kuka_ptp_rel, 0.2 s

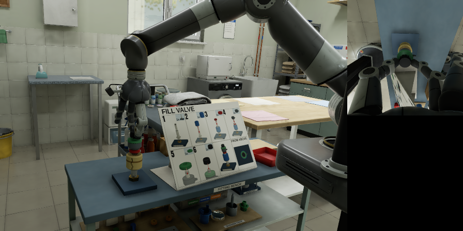R joints -54 39 4 78 -24 75 28, 419 534 982, 0 0 -100, 99 16 0, 28, tips 0 -27 175, 30 116 164, 0 24 178, -30 114 166. Torso joints 737. Camera -482 702 1259, 92 -31 -23, -31 -95 5

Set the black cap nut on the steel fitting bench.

PTP_REL {A1 2.92, A2 0.10, A3 4.64, A4 0.13, A5 -3.40, A6 0.15, A7 -20.26}
GRIP(13.2)
SET_index({index_x 0.0, index_y -4.3, index_z 2.7})
SET_ring({ring_x 0.0, ring_y -3.1, ring_z 2.7})
